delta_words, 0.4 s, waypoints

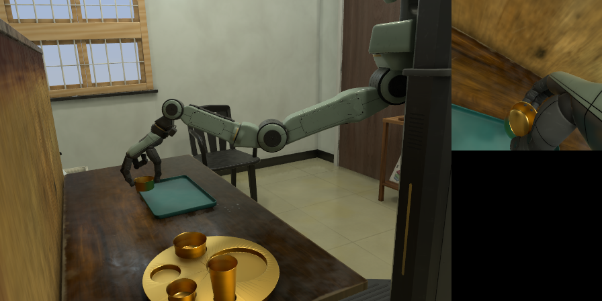R -302 386 1132, 0 100 0, -98 0 -18, 62, tips 20 13 149, 31 95 150, 8 94 150, -13 51 67. Base. Camera 1185, -1 25 97, 100 5 0

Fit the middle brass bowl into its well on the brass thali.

R right 7 up 1 near 98 ccw 1 close 15t500511500i499494500m500494499r500500500 B500500500
